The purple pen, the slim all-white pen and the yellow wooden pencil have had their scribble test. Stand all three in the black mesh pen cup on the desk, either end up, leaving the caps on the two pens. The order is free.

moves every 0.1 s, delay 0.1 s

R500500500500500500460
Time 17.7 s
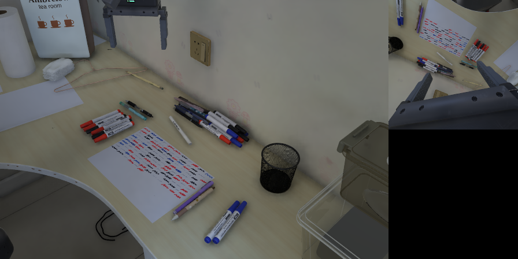C540 R463599448500600500400500507110e395519378

R504506500500498500460
R510516500500496500460
R516529500500493500500
R521539501500490500500
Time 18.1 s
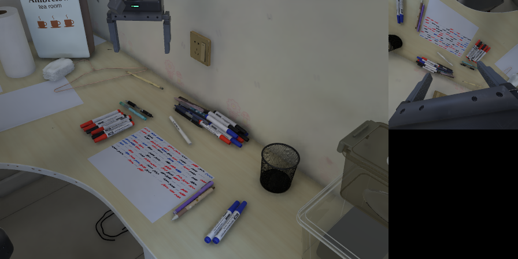C540 R465604449500600500400500503110e397520379

R523548501500488500460
R524552500500487500460
R522554499500486499460
R522555499500486499460
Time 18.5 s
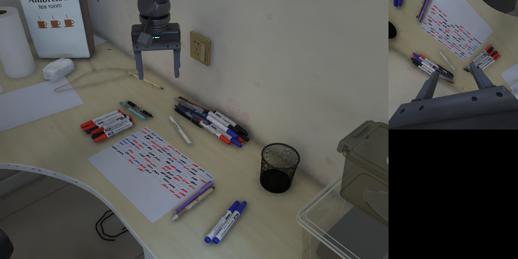C540 R476626449500600500401499484069e409528386

R521555500500486500465
R521555501501487500500
R520553501501487499500
R519550502500488499500
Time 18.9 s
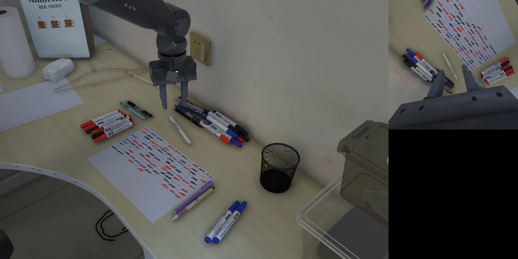C540 R483646449499600500405499468038e418535390

R516543503500489500500
R514534503500492500500
R511523502501495499500
R507514503
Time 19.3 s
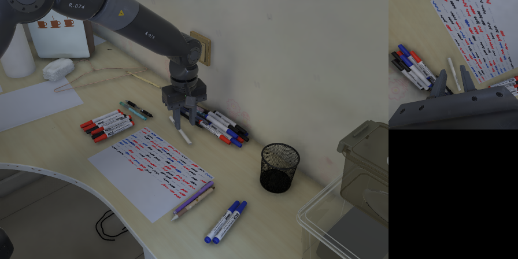C540 R490662450500600500411500455034e428545395

R503506502
R501502501500500500500
hold
hold
R500509502
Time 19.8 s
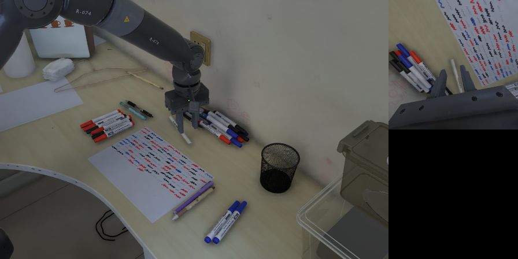C540 R491665451500600500411500454034e430548396

R500519505
R499525505
R499523504
R500518502
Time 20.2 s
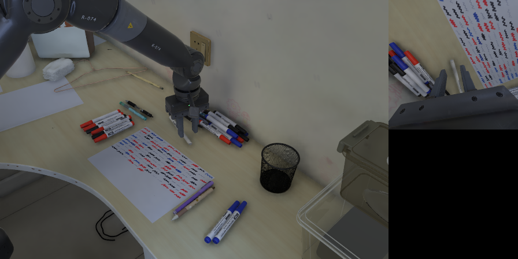C540 R491671452500600500411500454034e432552398

R500513500
R501507499
R500504499
R500502500
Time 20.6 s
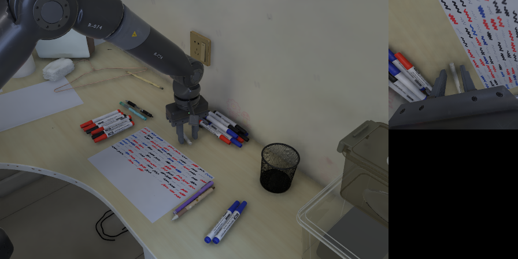C540 R491677453500600500411500454034e434555400

hold
R500500500500500500466
hold
hold
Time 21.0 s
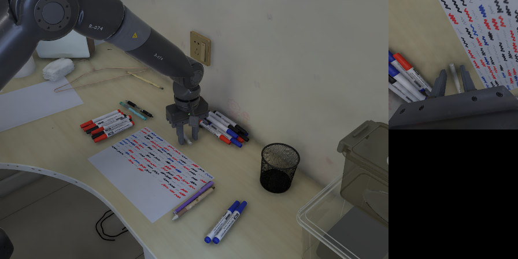C540 R491677453500600500411500454034e434555400

hold
hold
hold
hold
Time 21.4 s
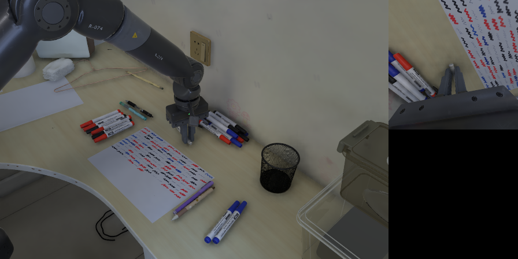C540 R491677453500600500411500454010e434555400

hold
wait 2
R500491499499500500500
R499480498497500499500
R500466496493501495500
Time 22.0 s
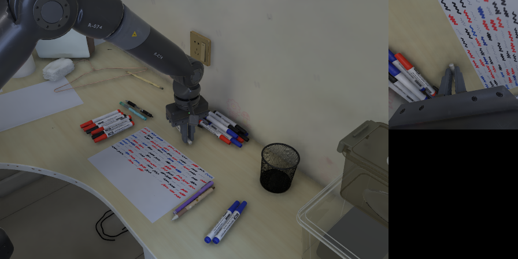C540 R491674452501600499411500454010e432553400

R502458493489501492500
R506451490485502490500
R511448486483502490500
R515448482482502489500
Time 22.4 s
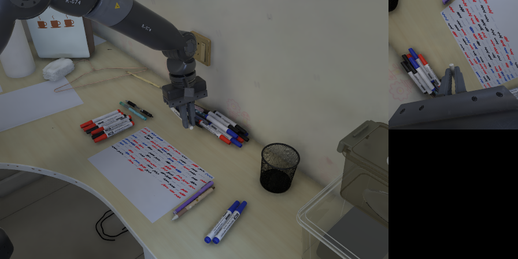C540 R493658449511598484411503455010e424547402

R520451479482502489500
R524455476482503489500
R528459474482503489500
R532463471483502488500
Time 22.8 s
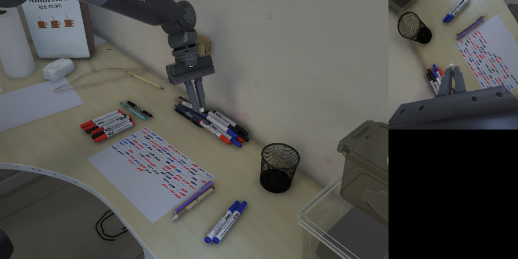C540 R503637439526587458410506458010e416545406

R534466470483502488500
R537470468482502489500
R538474468482502489500
R540479467482502489500
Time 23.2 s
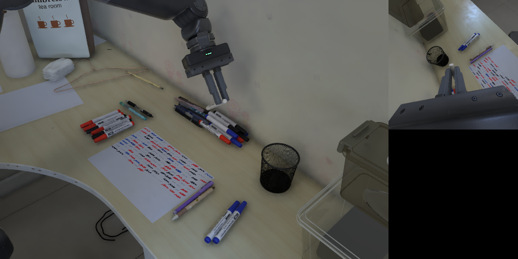C540 R517624427537570438410511458010e418549410

R541482466483502488500
R542487465483502488500
R542490465483502489500
R538495468484502490500
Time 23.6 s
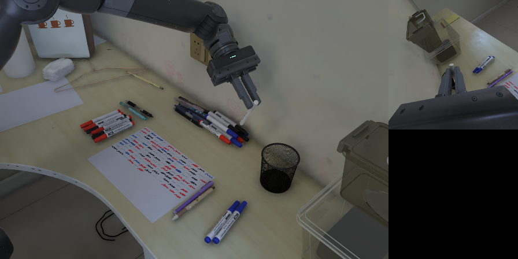C540 R534618413544547423410515458010e424559414

R533499471486502491500
R525502478490501493500
R518504484493500496500
R509502492497500498500
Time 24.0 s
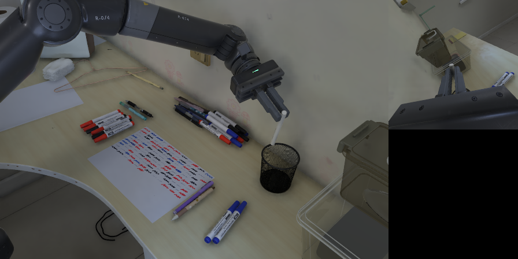C540 R545619404546530417411518457010e431569415

hold
hold
R500500500
hold
R500506500
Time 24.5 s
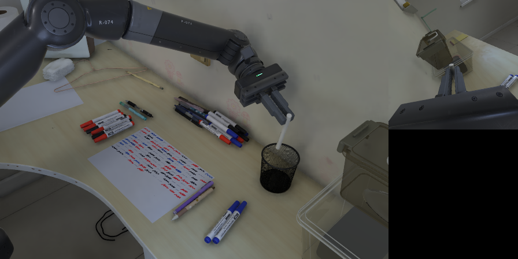C540 R546619403546529416411518457010e431570415

R500516500
R500528500
R500537500
R500540500
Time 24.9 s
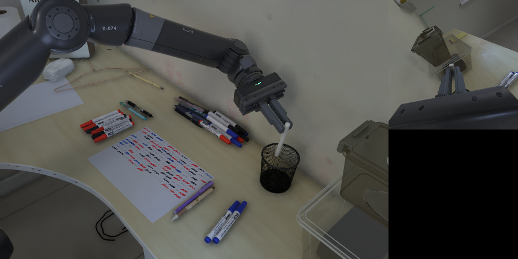C540 R546629403546529416411518457010e433575417

R500540500
R500534500
R500528500
R500520500
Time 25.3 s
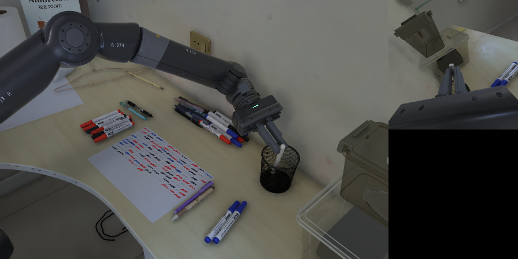C540 R546643403546529416411518457010e435583419

R500513500
R500506500500500500513
hold
R500500500
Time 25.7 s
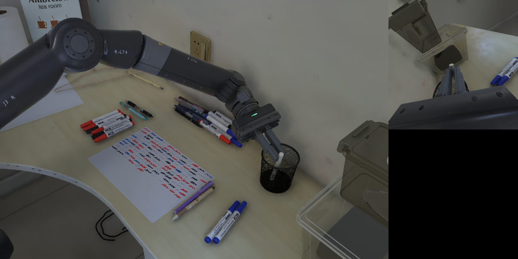C540 R546647403546529416411518457010e435585419

hold
hold
hold
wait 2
R496490505
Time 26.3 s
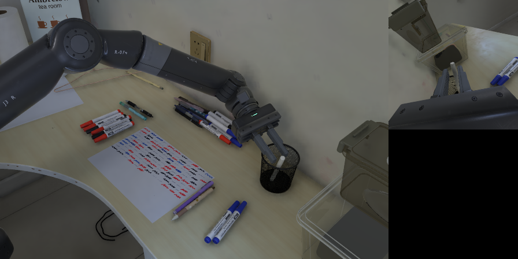C540 R546647403546529416411518457023e436585419

R491481510501501500500
R488479513506504500500
R487486510511508500500
R486490508515510499500
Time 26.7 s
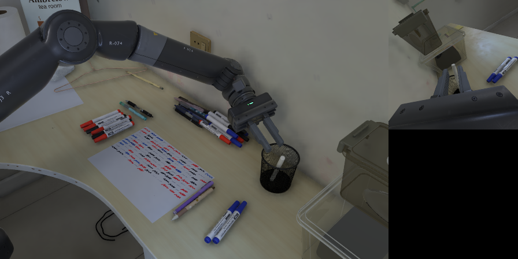C540 R542640407542536416409521464023e433579419

R483494508516511499500
R481497507517512499500
R480502506517512499500
R481505505517512499500
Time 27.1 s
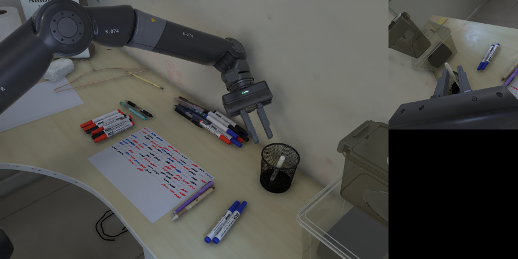C540 R535639410530554421405529484023e433572415

R481507504517512500500
R482509503517512500500
R482510502517512499500
R482512502517512499500
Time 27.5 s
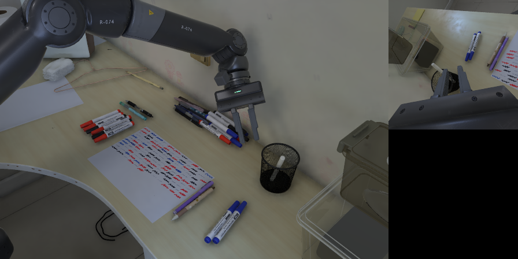C540 R528642411519569430405530504023e433567412

R483513501518512499500
R484513501517512500500
R485513500517512500500
R484515502517512500500
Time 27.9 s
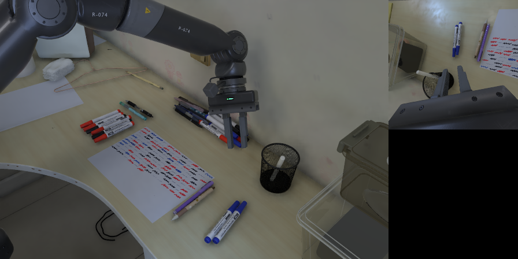C540 R520648412508585449408526530023e432557404

R485515500517512499500
R486516501517511499500
R487515500517511499500
R487516500518512499500
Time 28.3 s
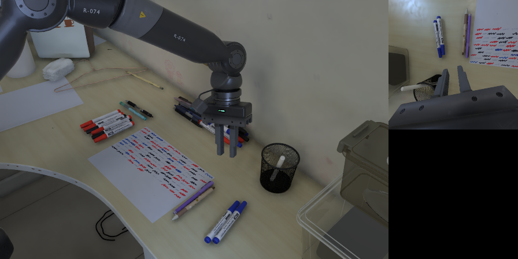C540 R515654412502595469415518549023e432550397

R488516499517512499500
R489516500516511499500
R491515500515510500500
R493513500513508500500
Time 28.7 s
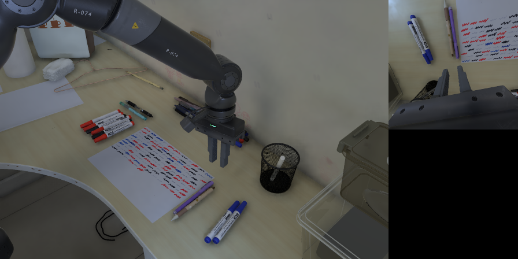C540 R511660412501599489423508564023e432546391

R495511500509506500500
R496509501505503500500
R497508500
R498504500
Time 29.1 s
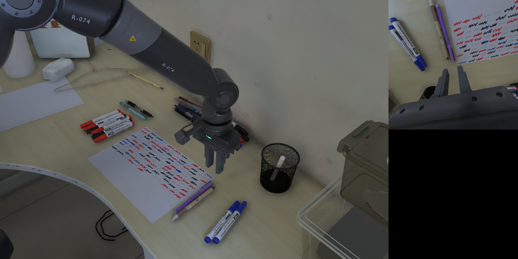C540 R509665412500600500428500569023e434545386

hold
R500500500
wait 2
R501508502498501497500
R501517503496502495500
R500522503495501495500
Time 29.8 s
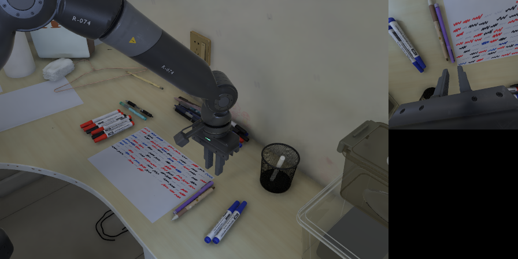C540 R509667412502600498429503570023e433547389

R501520500496501497500
R500517500498501498500
R500513498
R497508496
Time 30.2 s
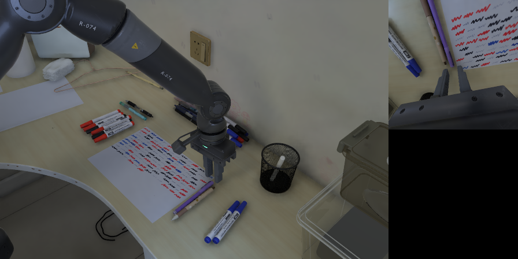C540 R509674413506600494430509571023e434550392

R496504495
R495501495
R496500495
hold
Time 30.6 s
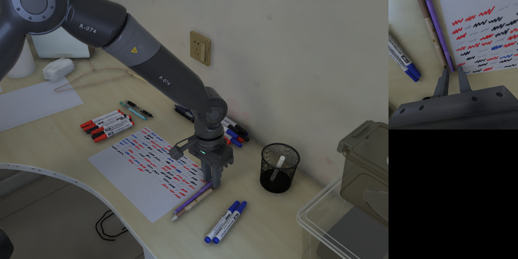C540 R507677411506600494430509571023e434549392

hold
hold
R500500500500500500478
hold
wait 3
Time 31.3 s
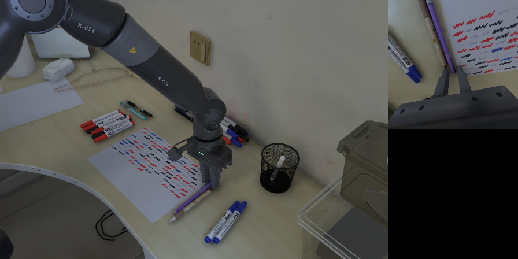C540 R507677410506600494430509571020e434549392

hold
hold
hold
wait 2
R499491501
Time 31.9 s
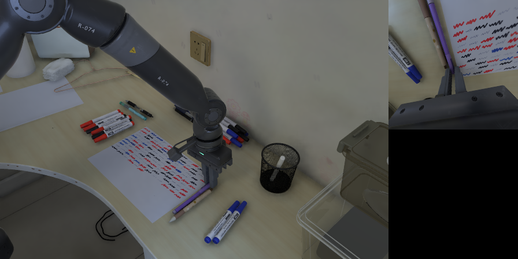C540 R507677410506600494430509571010e434549392

R499481502
R499471503503500495500
R500467503505500490500
R502462503507500485500
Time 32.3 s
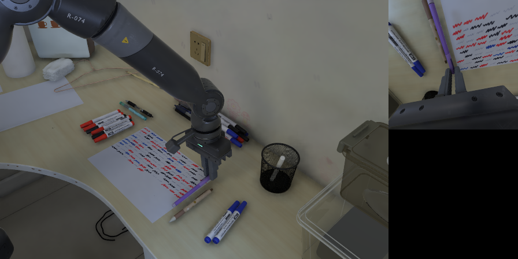C540 R507667411513599497431511571010e428542389

R504461504508500483500
R507460505509500483500
R509460506509500483500
R512461505509500483500
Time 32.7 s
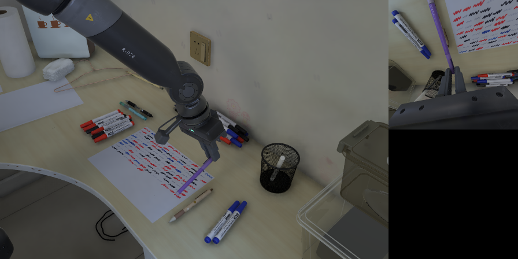C540 R509651413536593509434518573010e417531383

R514462505510501482500
R518463505510501482500
R520464506509500482500
R523467506508500482500
